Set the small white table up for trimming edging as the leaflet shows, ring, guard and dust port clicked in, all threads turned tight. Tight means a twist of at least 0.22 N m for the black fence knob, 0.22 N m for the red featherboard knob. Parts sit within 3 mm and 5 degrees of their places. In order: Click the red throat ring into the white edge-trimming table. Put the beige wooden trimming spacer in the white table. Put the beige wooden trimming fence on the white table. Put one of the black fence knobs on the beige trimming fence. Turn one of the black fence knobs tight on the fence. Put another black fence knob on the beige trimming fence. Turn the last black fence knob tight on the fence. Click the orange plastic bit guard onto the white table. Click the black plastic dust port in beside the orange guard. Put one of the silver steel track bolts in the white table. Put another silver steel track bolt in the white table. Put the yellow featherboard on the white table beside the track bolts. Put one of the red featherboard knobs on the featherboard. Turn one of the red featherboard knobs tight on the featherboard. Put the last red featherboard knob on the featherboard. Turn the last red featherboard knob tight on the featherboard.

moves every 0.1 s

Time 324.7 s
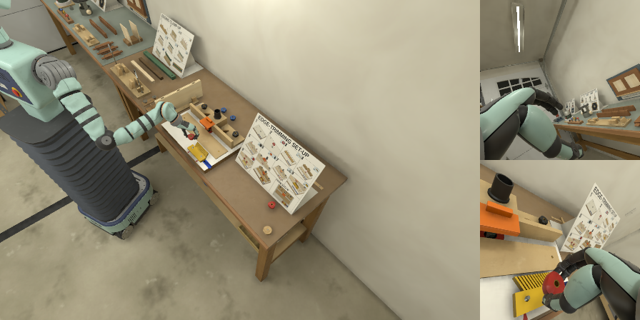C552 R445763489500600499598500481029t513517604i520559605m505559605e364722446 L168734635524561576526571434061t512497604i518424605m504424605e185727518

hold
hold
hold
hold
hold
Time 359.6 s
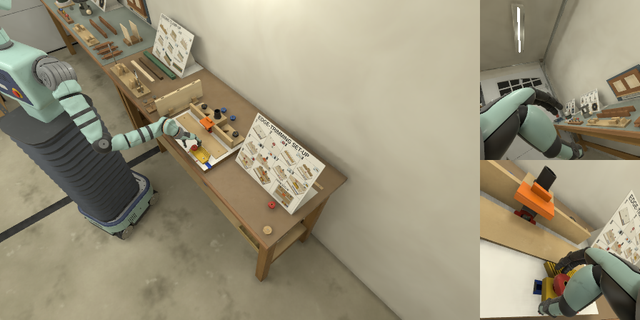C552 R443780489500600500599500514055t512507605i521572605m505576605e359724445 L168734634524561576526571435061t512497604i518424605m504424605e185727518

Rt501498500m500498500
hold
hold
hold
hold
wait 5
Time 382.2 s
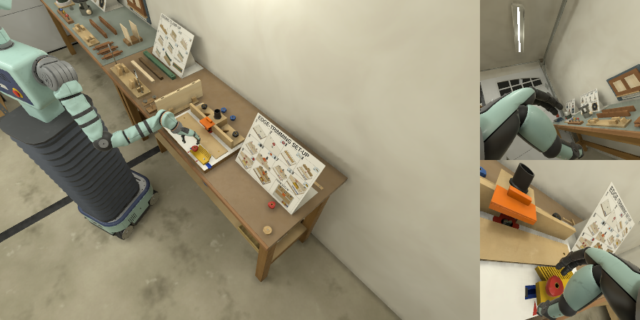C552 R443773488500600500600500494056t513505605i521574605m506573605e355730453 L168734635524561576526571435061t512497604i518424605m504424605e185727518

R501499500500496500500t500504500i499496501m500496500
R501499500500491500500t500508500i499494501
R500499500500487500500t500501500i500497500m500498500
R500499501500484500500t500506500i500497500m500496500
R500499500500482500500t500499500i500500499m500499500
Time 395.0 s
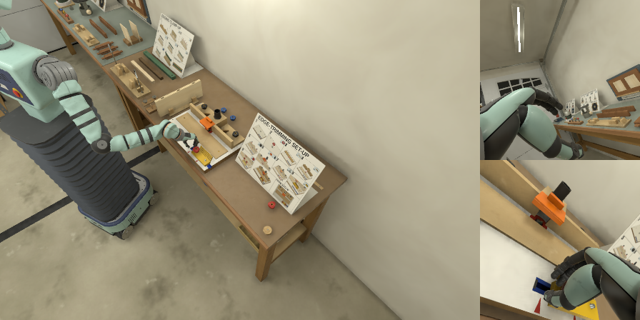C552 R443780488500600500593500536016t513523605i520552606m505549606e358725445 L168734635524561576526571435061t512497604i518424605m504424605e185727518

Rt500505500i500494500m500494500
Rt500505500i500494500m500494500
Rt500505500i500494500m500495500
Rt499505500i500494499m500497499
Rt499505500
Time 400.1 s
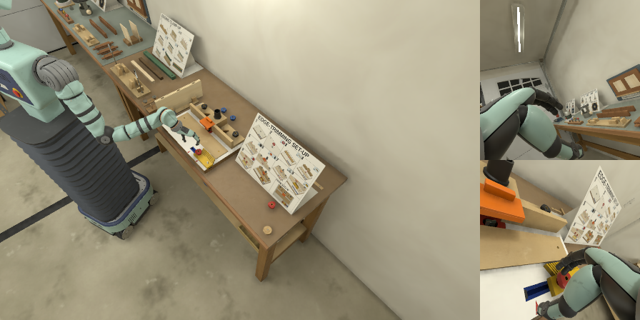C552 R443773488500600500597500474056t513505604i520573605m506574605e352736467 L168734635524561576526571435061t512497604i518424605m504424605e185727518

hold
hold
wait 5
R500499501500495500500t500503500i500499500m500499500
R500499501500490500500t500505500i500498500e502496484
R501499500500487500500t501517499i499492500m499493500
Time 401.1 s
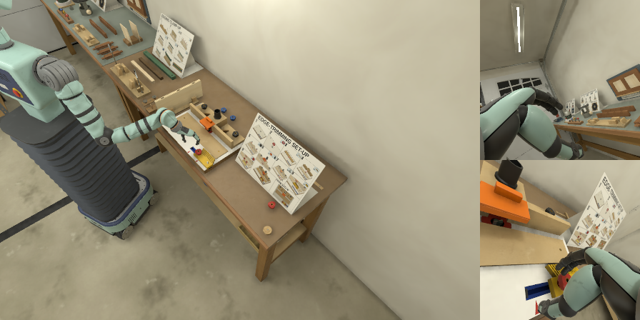C552 R443773489500600500598500482053t513507604i520573605m506573605e352735463 L168734635524561576526571435061t512497604i518424605m504424605e185727518

R501498499500484500500t500502500i500499500m500499500
R500498500500483500500t500512499i500493500m500493500
R500499500501483500500t499494500i500501500m500500501
R500499500501482500500
R500499500500482500500t500492501m500502500
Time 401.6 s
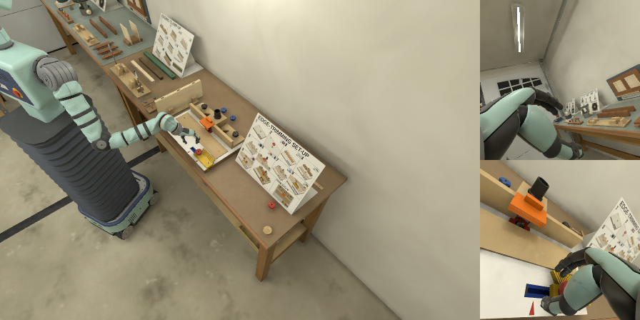C552 R443773488501600500599499517045t512512604i520569605m505569606e354730452 L168734635524561576526571435061t512497604i518424605m504424605e185727518

R501499500500483501500
R501499500500483501500
R500499501501483500500
R500500501501484500500
R500503500500488500500
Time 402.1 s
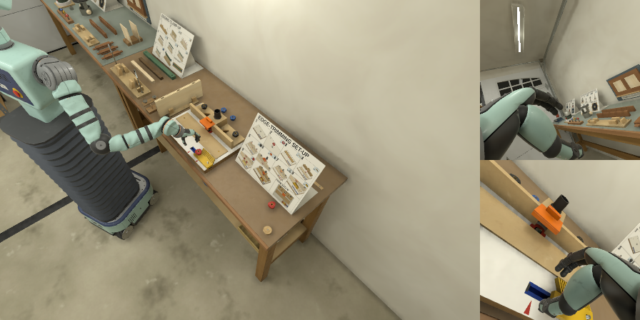C552 R443774488500600500589500546048t513509605i520569605m506570605e358724443 L168734635524561576526571435061t512497604i518424605m504424605e185727518

R500508500500492500500
R500511501
R500512501
R500510501
R500507501
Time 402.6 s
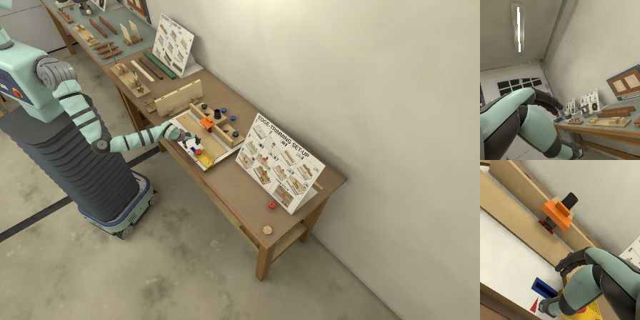C552 R443779488500600500586500550048t513509605i520569605m506570605e359723443 L168734635524561576526571435061t512497604i518424605m504424605e185727518

R500504501
hold
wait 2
Rt500506500i500495500m500495500
hold
Ri500495500m500495500
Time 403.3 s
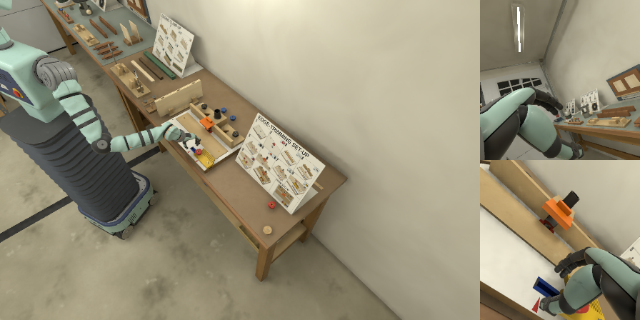C552 R443781488500600500586500550041t513513605i520566605m506566605e359724444 L168734635524561576526571435061t512497604i518424605m504424605e185727518

Rt500505500i500495500m500495500
Rt500505500i500495500m500495500
Ri500495500m500495500
Rt500505500i500495500m500495500
Rt500505500i500495500m500495500
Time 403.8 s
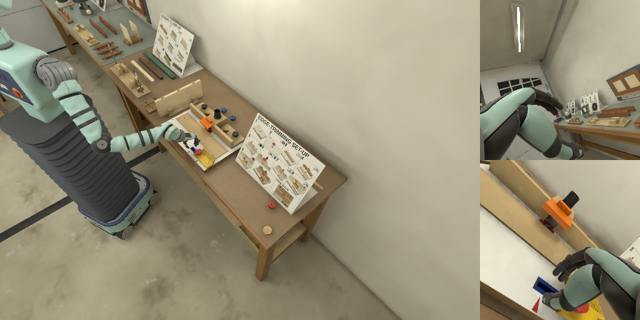C552 R443781488500600500586500550029t513518605i520560605m505560605e359724444 L168734635524561576526571435061t512497604i518424605m504424605e185727518

Rt500506500i500495500m500495500
Rt500506500i500495500m500495500
Rt500505500i500495500m500495500
Rt500506500i500495500m500495500
Rt500506500i500495500m500495500
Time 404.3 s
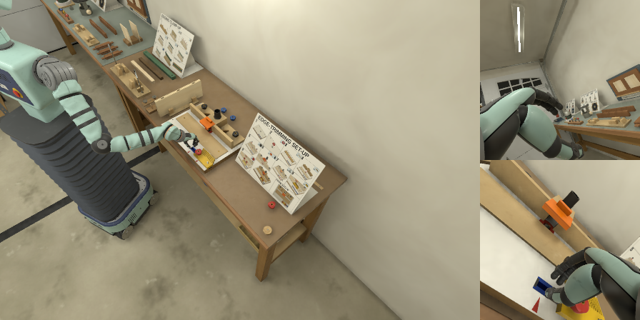C552 R443781488500600500586500550013t513526605i520552605m505552605e359724444 L168734635524561576526571435061t512497604i518424605m504424605e185727518

Rt499506500i500495500m500495500
Rt499506500i500494500m500495500
Rt500506500i500494500m500495500
hold
Rt501511496i499494498m499495498
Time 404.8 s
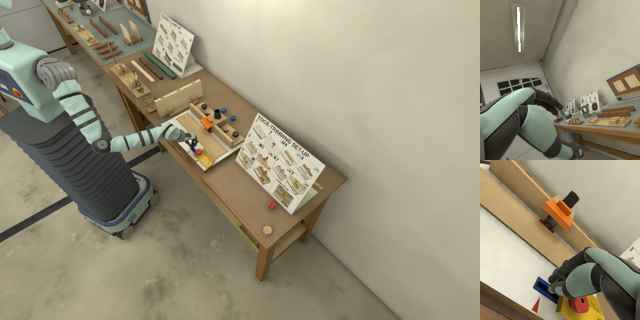C552 R443781488500600500586500550000t513534605i520544606m506545606e359724444 L168734635524561576526571435061t512497604i518424605m504424605e185727518

Rt502519492i498490496m499491496
Rt502521490i497490495m499490494
Rt502517493i497492497m499492496
R500499500500506500500t501507498i498496499m500497499
R500499500500517500500t500501499i500498499m500500501
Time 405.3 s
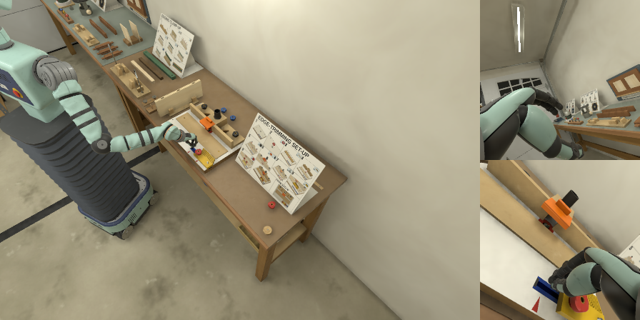C552 R443781488500600500588500547000t512540604i520543606m504542605e358724445 L168734635524561576526571435061t512497604i518424605m504424605e185727518

R500499501500525500500t500499499i501498499m501500500
R501499502500527500500t500499500
R501499501499528500500t500502499
R500499501499528500500t500504499
R500499501499522500500
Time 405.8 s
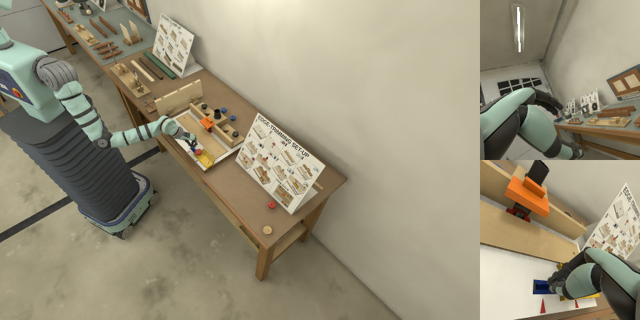C552 R443781488500600501600500505000t512536604i520540605m505542605e352734459 L168734635524561576526571435061t512497604i518424605m504424605e185727518

hold
Rt500503499
Rm499499500
R500499500500501500500
hold
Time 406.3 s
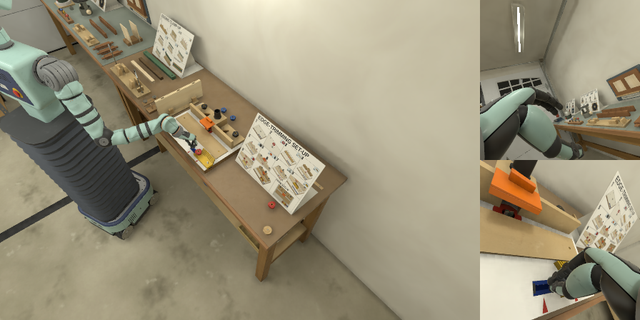C552 R443781488500600500599500490000t512536604i520540605m504542605e351735463 L168734635524561576526571435061t512497604i518424605m504424605e185727518

R500499501
hold
Rt500499499i502505501m500503500
Rt499485501i503516503m500516502
Rt499471500i502530502m500526501
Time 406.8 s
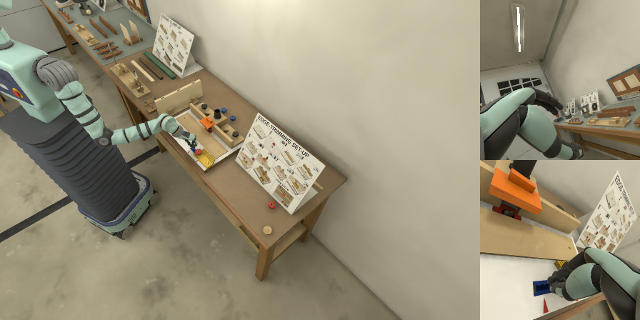C552 R443781488500600500599500490000t512533604i521543606m504547606e351735463 L168734635524561576526571435061t512497604i518424605m504424605e185727518

Rt500470500i501529501m501526500
Ri499521499m501518499
Rt501491499i498513498m501509499
Ri499510497
hold
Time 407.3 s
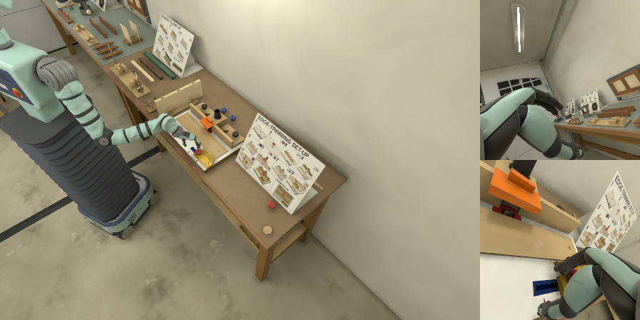C552 R443781488500600500599500490056t512505604i520572608m505574606e351735463 L168734635524561576526571435061t512497604i518424605m504424605e185727518

Rt501500500
Ri499499498
hold
hold
hold
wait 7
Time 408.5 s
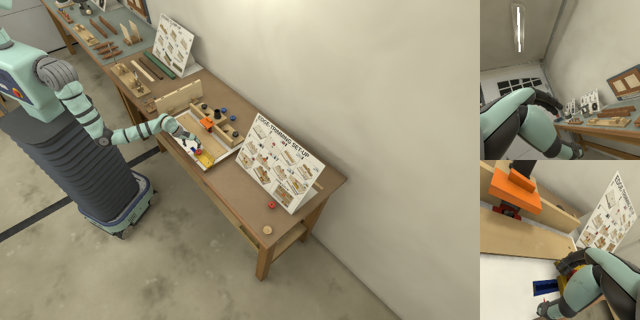C552 R443781488500600500599500490056t513505604i520573605m505574606e351735463 L168734635524561576526571435061t512497604i518424605m504424605e185727518

R500495500
R500490500
R500485501
R500481501
R501484500
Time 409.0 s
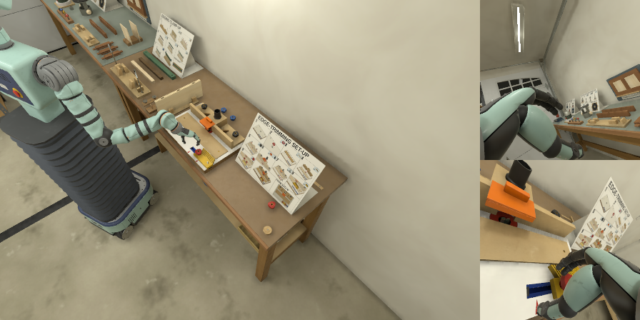C552 R443775488500600500599500490056t513505604i520573605m505574606e351735463 L168734635524561576526571435061t512497604i518424605m504424605e185727518

hold
R500498501
R500499501
hold
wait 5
R500499500500495500500t500502500i500499500m500499499
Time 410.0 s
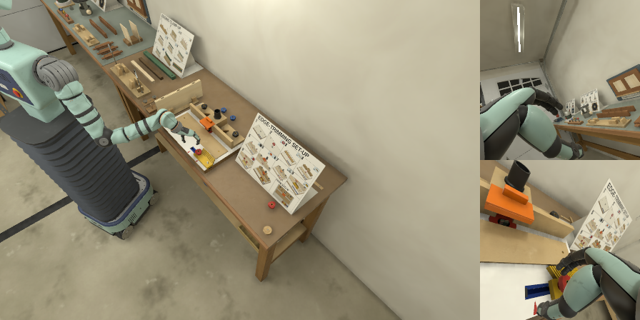C552 R443773488500600500599500490056t513505604i520573605m505574606e351735463 L168734635524561576526571435061t512497604i518424605m504424605e185727518

R500499500500490500500t500511500i500495500m500495499
R500499501500487500500t500504500i500497500m500498500
R501499500500484500500t500507500i500496500m500497500
R501499500500482500500t500498500i501500500
R500499500500482500500m500499500
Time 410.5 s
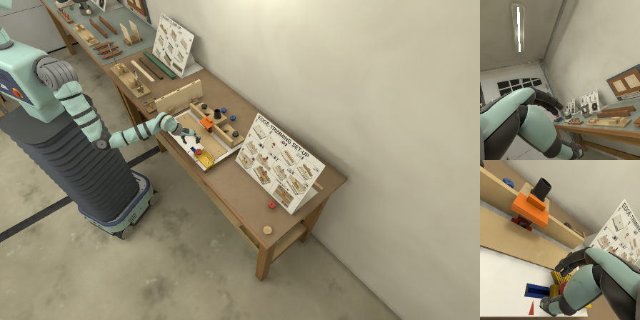C552 R443773488500600499598500519046t513511604i520569605m505570605e353731454 L168734635524561576526571435061t512497604i518424605m504424605e185727518

R500499500501483500500
R500500501501484500500
R500503501500488500500
R501507501500493500500
R501510500500496500500
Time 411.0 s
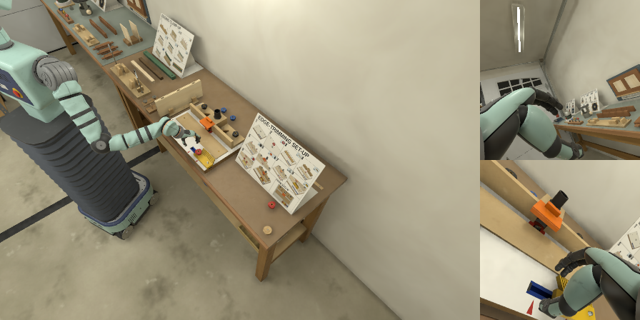C552 R443776488501600499591500541048t513509604i520570605m505570605e356727447 L168734635524561576526571435061t512497604i518424605m504424605e185727518

R500512500
R500511501
R500508501
R500504500
hold
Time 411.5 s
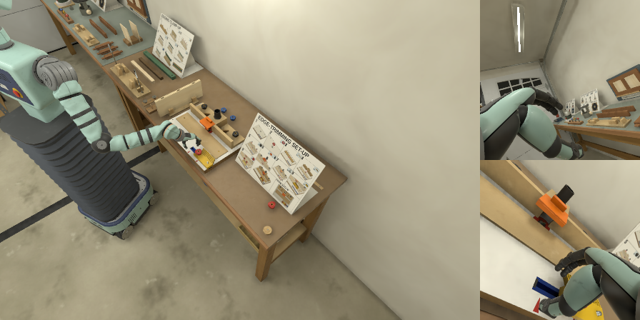C552 R443781488500600500591500541048t513509604i520570605m505570605e356727448 L168734635524561576526571435061t512497604i518424605m504424605e185727518

R500499501
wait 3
Rt500505500i499495500m500495500
hold
Rt500505500i500495500m500495500
Rt500504500i500495500m500495500
Rt500504500i500495500m500495500
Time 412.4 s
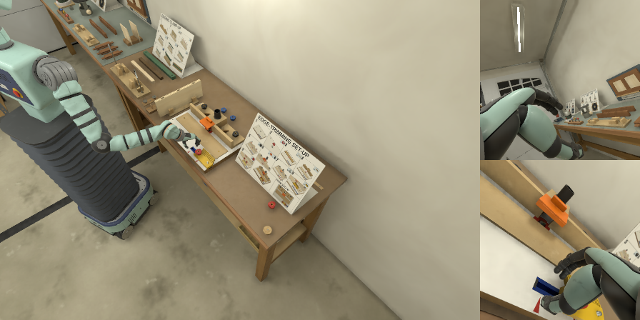C552 R443781488500600500591500541037t513514604i520564605m505564605e356727448 L168734635524561576526571435061t512497604i518424605m504424605e185727518

Rt500504500i500495500m500495500
Rt500504500i500496500m500495500
Rt500503500i500496500m500495500
Rt500504500i500496500m500495500
Ri500496500m500495500
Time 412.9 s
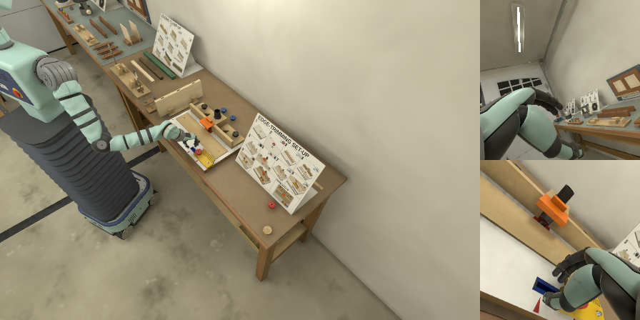C552 R443781488500600500591500541026t513519604i520558605m505557605e356727448 L168734635524561576526571435061t512497604i518424605m504424605e185727518

Rt499504500i500496500m500495500
Rt499504500i500496500m500495500
Rt500504500i500496500m500495500
Rt500504500i500495500m500495500
Rt500504500i500495500m500495500
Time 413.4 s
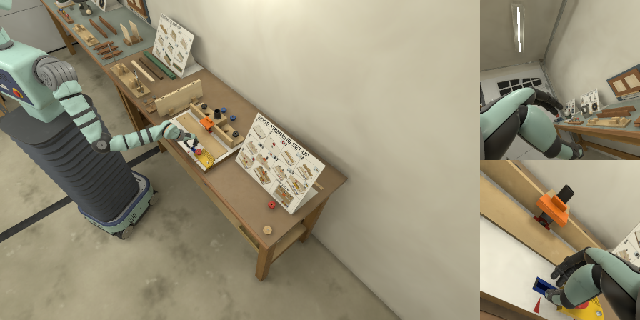C552 R443781488500600500591500541012t513525604i520551605m505549605e356727448 L168734635524561576526571435061t512497604i518424605m504424605e185727518

Rt500504500i500495500m500495500
Rt500504500i500495500m500495500
Rt500504500i500495500
Rt500504500i500495500
Rt500505500
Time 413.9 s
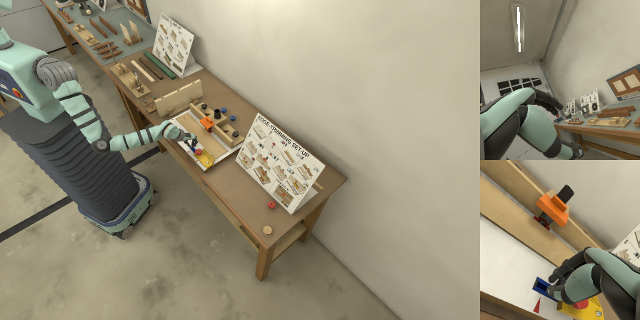C552 R443781488500600500591500541000t513531604i520544606m505542605e356727448 L168734635524561576526571435061t512497604i518424605m504424605e185727518

Rt500505500
Rt500505500
Rt500504499i499497499m500497499
Rt501515494i498492497m499492496
Rt501507497i499496498m500496498
